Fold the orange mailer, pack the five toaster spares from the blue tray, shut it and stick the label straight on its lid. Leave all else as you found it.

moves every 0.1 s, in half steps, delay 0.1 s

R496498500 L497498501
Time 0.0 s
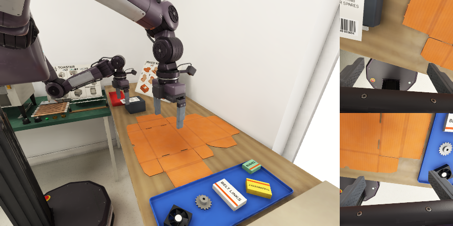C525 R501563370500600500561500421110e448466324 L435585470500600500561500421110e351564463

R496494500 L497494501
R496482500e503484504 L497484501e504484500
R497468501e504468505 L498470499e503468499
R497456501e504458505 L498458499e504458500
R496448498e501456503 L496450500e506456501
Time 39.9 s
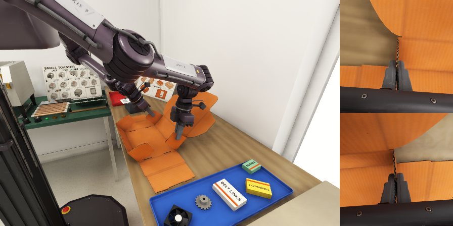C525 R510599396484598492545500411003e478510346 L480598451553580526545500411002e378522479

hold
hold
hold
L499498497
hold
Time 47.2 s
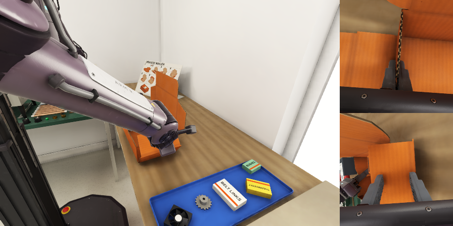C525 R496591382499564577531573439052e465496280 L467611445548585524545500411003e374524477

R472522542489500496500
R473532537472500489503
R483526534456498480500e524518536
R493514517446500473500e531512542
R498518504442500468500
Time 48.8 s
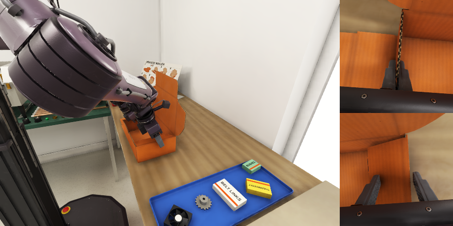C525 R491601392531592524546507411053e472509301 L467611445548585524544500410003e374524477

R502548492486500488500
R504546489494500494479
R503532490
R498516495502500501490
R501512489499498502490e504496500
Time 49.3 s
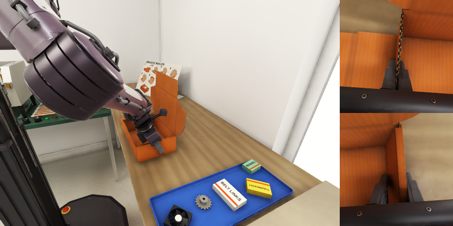C525 R492609390537591518545500411027e471512305 L467611445548585524544500410003e374524477

R505512482497498501490e506494497
R505512482496500500490
R504512484496500500490
R503512486494500499490
R503512486494498499490
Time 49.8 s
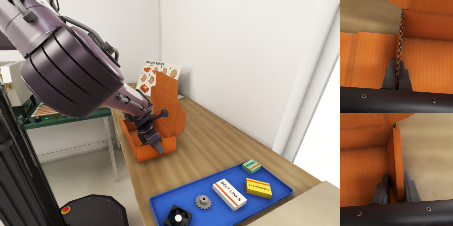C525 R493609390535591521545503411022e472511303 L467611445548585523544500410003e374524477

R503512486495498497490
R502512488493500496490
R502512488492500498500
hold
hold
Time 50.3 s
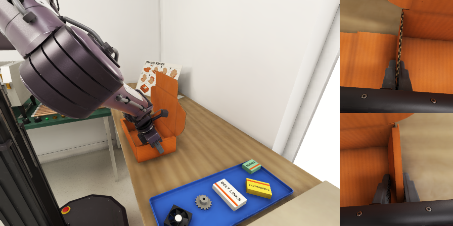C525 R493609390535591520545503411021e472511303 L467611445548585524544500410003e374524477

hold
R502506488494498499523
R502502488
R501502489
hold
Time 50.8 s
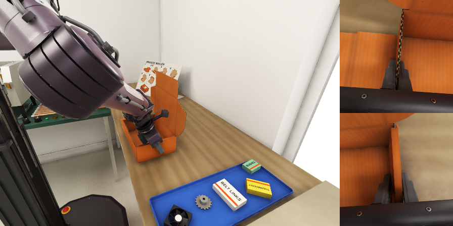C525 R493609389535592520545502411018e472510302 L468611445548585523544500410003e374524477

R500510496491500504500
R499514502492500510487
R498504504499500502500
R498494499503500490500
R498494499503500490500
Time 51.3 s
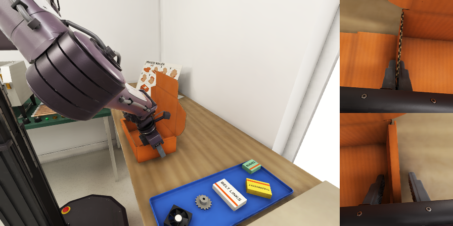C525 R493611388533593517545500411034e472512304 L468611445548585524544500410003e374524477

R499498497
hold
R500500496498500499491
R500500496498500499491
R498500499498500499493
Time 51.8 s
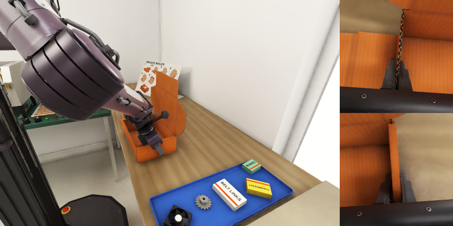C525 R493610388536592518545500411012e472511303 L468611445548585523544500410003e374524477

R497500501498500499494
R496498503500498500495
R497498501500498500495
hold
R497500501500498500508 L499502502500500500508
R497508501
R497516501
R497522501
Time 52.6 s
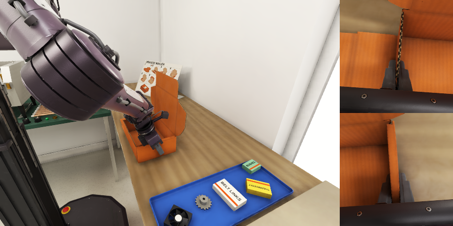C525 R493611388536592518545500411010e471512304 L468611445548585523544500410003e374524477

R497522501
R497518501500500500508
R497520501 L499502502500500500520
hold
hold
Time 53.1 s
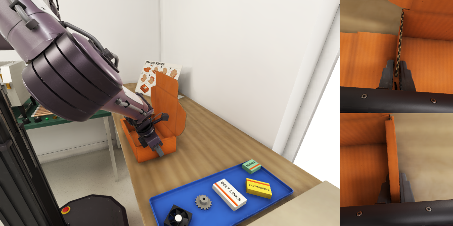C525 R493613388536592517545499411010e471512305 L467611445548585523544500410023e374524476

hold
R498516499
R500506500
R500498500
R499496502502498496500
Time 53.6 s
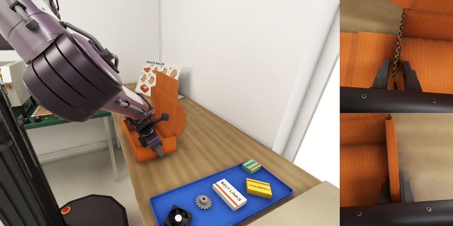C525 R493613388535592517545500411010e471512304 L468612445547585523544500410023e374524476

hold
R498498499
hold
R498498499501500498490 L498494499
L500464500
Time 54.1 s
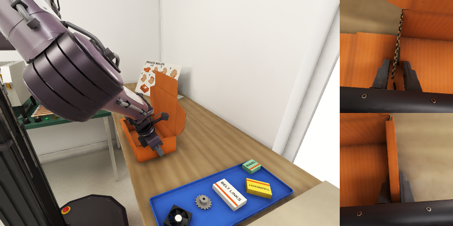C525 R493612388536592518545500411010e471512304 L467612445547585523544500410023e374524477

L500430500e492480523
L498416499
R504500500 L502420505
R530496500 L512452536491500500500e470492509
R560490503e517490514 L524484573481500501477e463496500
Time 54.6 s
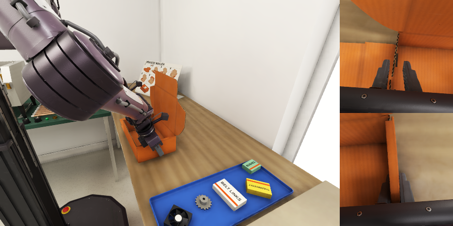C525 R493612388535592518545500411009e471512304 L468595446548585523544500410023e371520482

R577492506 L526500590478502502500e476498498
R580496508 L523502590477502501500e494496503
R577498506 L523500588477502501500e510494510
R578496504 L522500585477502501500e525492513
R579496502 L525502584477502501500
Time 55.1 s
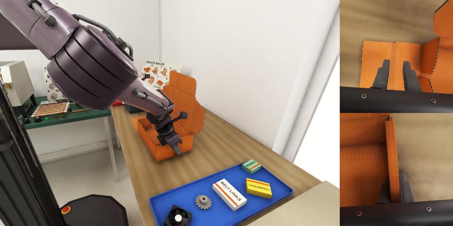C525 R514611390536592518546499411009e476510309 L475593469548588506543482412016e366518483

R573496504 L522510581478502502500
R545502502505500503500 L512538561478502502500
R513504498511500504500 L501562539479500500500
R497502496515500506500 L496544516488500500500
R496500495515500506500 L495510502
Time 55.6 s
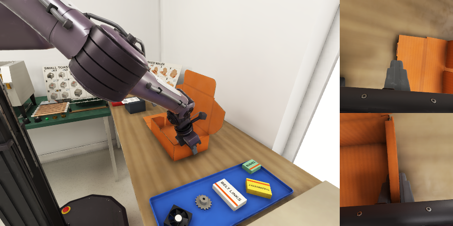C525 R529612391534592521546504411009e478509314 L479601488547587485542464417000e375518484

R498498495515500506500 L496498498
R499498497513500505500 L500500496
L509502480500500500500
R500500500502500501500 L517502466
L516494467496500498500
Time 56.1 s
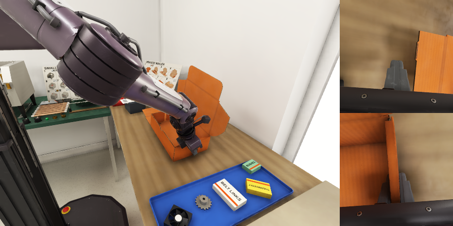C525 R529612390529590531545516412009e477509311 L480603486547587484542463417000e377519484

L511484476489500494500
L507464479481500489500
L508446477474500486500
L513438468471500486500
L515440460473500487500
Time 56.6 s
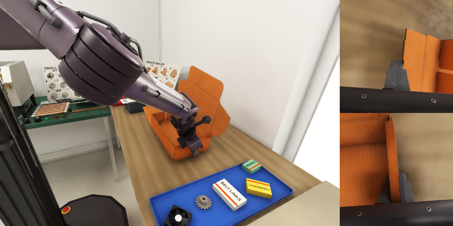C525 R529612390529591531545515412009e477509311 L484595479554579471538446425000e376519483

R496498503501500498500 L519448458479500488500
R496498503497500496500 L519460458486500492500
R496500503491500495500 L520474456491500495500
R496500503489500494500 L521488454493500496530
R496498503489500494500 L518508460495500497500
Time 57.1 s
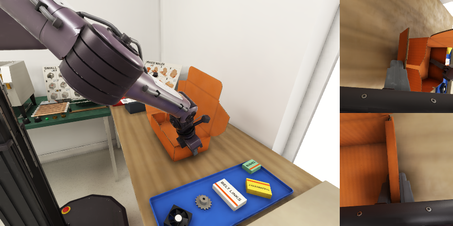C525 R529612390531591528545512411009e477509312 L489584469559570460534433434000e376521481

R496498503490500492500 L517522461496500498540
R496498503492498493500 L519530458495500497540
R496498503494498494500 L522530452493500496540
L525522445495500497539
R497498501501500498500 L528514440496500498500
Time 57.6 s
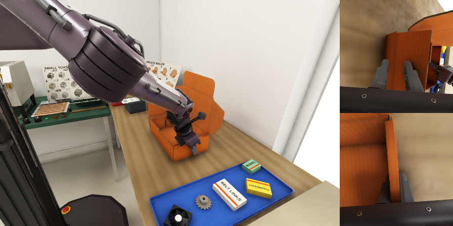C525 R529612390535592518546500411009e478510315 L495590458561566456532428438033e381525475

L525514445
L521518454506500501500
L514516462524500511500
L510510469541502520500
L507510479554500527500e547492494
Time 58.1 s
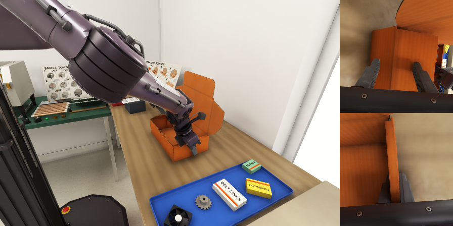C525 R529612390535592518545499411009e478510315 L501595445559570460534433434057e387528469

L503516490560498528500
L498522499561498526500
L495522504555498521500
L495512504534498512500
L495504504
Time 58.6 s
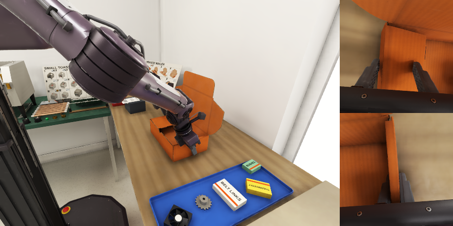C525 R528612390535592518546500411009e478510315 L503599442540592503545484412058e399526466

hold
hold
L495522504512500502495
R500498500 L494542506523500504485
L493546508517500502500
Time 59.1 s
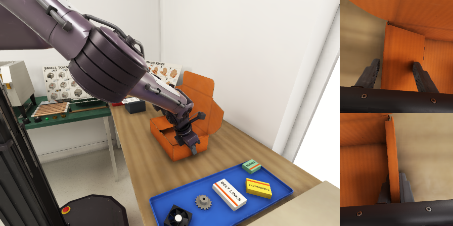C525 R528612390535592518546500411009e478510316 L502603442537592514545495411058e403525464

L492542511507500499464
L492530511
L492514510500500500465
L492502511
L490500515
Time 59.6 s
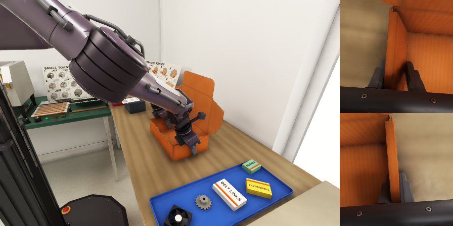C525 R528612391535592518546500411009e478510315 L501611444537591518545499411029e404525464

L491500513504500502500
hold
hold
L494502506504500502490
L494502506504500502490
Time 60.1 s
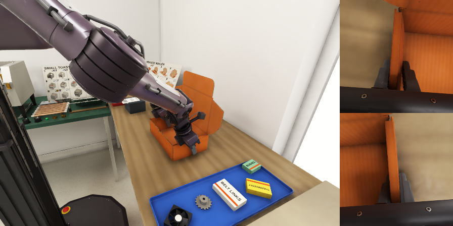C525 R528612391535592518546500411009e478510316 L501610446537591517545498411019e402525465

L494502506504500502490
hold
L496502503504500502493
L496502503502500501493
L497502501502500501495
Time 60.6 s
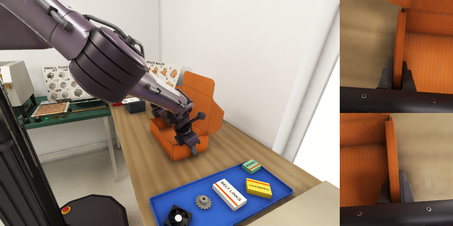C525 R528612391535592518546500411009e478510316 L500610446537591518546499411010e402525465

L498502499500500500495
hold
L498502499500500500508
L498510499
L497518501
L497524501
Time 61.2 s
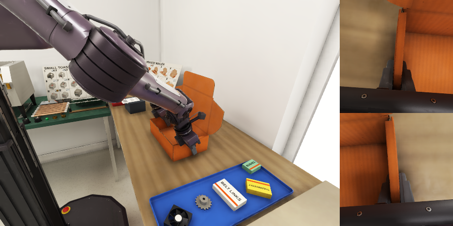C525 R528612390535592518546500411009e478510316 L500610446537591519546500411009e403525465

L497526501
L497520501
L497520501
L497520501
L497518501
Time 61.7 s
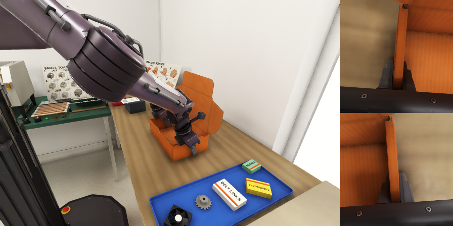C525 R528612390535592518545500411009e478510316 L500612446536592518546500411010e404525464

L497508501e505496503
L497500501
L497498501
hold
hold
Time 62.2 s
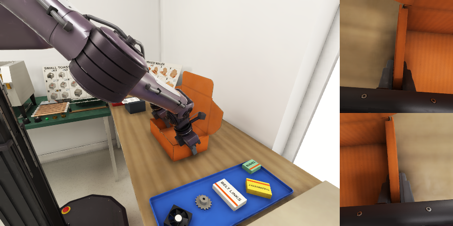C525 R529612391535592518546500411009e478510316 L500612446536592518546500411010e404525465

hold
R498498499500500500515 L500500500501502498514
hold
L499498502501500498500
hold
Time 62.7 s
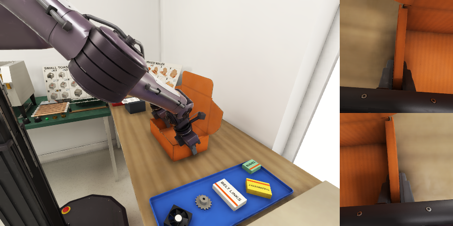C525 R528612391536592518546500411011e478510315 L500612446536592518545500411010e404525465

hold
L498500499
R497490501 L498494499
R497446501e513480484 L498460499
R498396499e519462465 L499422497
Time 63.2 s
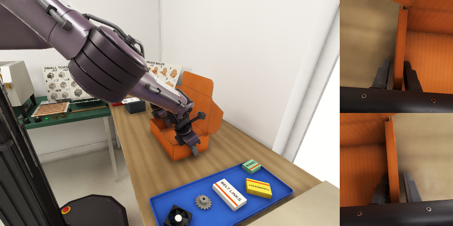C525 R528610390535592518546500411024e479508313 L500611447536592519545500411024e402525466

R495374493e515460460 L498406499501506498500
R488382480500504500540e508464461 L498406499499516497540
R475428441499520502540e494474449 L498406504498538495540
R464478400499536506540e477482435 L493410512499558493540
R455506382501546507540e467486432 L484422530500566491540
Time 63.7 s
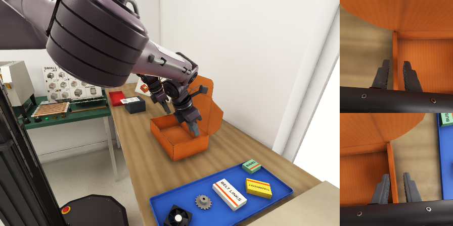C525 R525584381537592515536500407026e478499297 L500586447542590510526499403026e395522474

R453514378499550506540e465482435 L473430545499570490540
R451516377499550506540 L466436554498570492528
R453516378499550506527 L464438558498570492500
R450518379500548509500 L462440557498570492500
R452516380501548507500 L464444553498564492500
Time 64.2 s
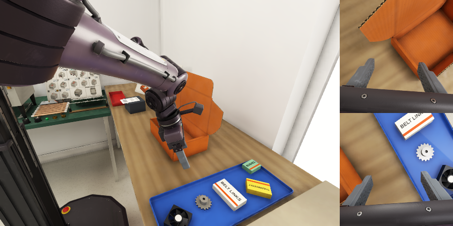C525 R514588350534594499494501400090e469493282 L493569458547586483467499406075e387512489

R453516378499550506500 L477464533498540495500
R455516386499546506500
R472508430500528504500
R489502478
hold
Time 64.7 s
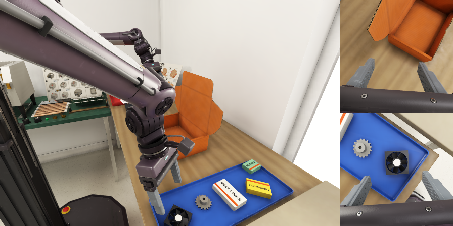C525 R503592321526596487455500411089e461482270 L488561465543584468440500420075e385505494

hold
R499498502
hold
R507514495500500500488
R523544487500502500500
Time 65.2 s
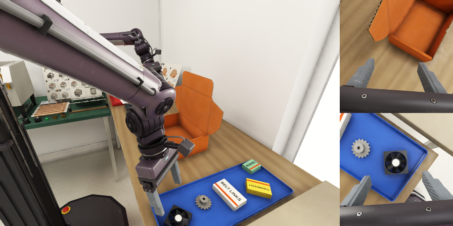C525 R503592321525596487455500411089e461483270 L488561466543585468440500420075e385505494

R527568485500502500500
R520576488500502500500e511544526
R510566494501502498500e510536524
R503544499
R496524498
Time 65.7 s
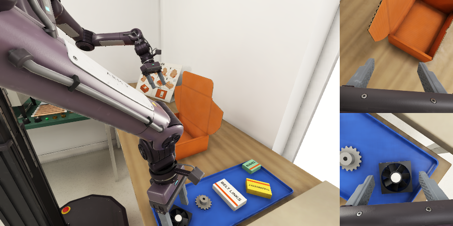C525 R509609318525596486453500412077e463492276 L488561466543585468440500420075e385505494

hold
R498500499
hold
R499498502500500500460
R499498502500500500460
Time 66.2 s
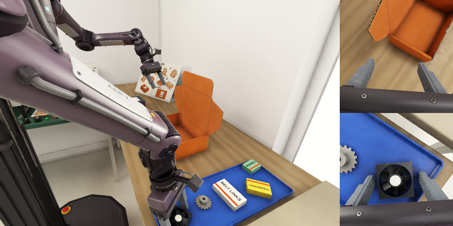C525 R509612318525596487453500412077e463494277 L488561466543585468440500420075e385505494

R497498501500500500460
hold
R498498499500500500460
R498498499500500500490
R498498499498500499490
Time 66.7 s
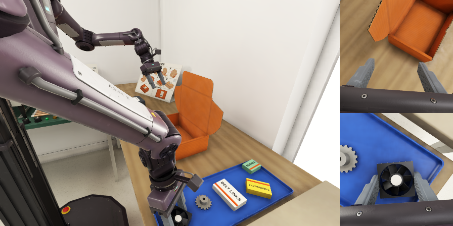C525 R509612318525596487453500412057e463494277 L488561466543585468440500420075e385505494

R498498499498500499490
hold
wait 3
R499446502
R503396511500498500500
R516400541500486500500
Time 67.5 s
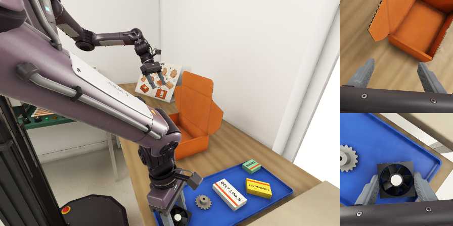C525 R509608318526596486453500412057e463491275 L488561466543585468440500420075e385505494

R532428575500474500500
R544456599500464500500
R550480612500460500500e543540558
R550490616500458500500
R548488616500458500500
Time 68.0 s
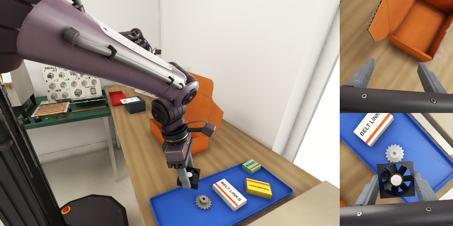C525 R518591339528596493477500403057e469492281 L488561466543585468440500420075e385505494

R547488615500460500500
R547488615501460498500
R543488617501458498500
R533490619500458500500e539506592
R510492619500458500500e532504591
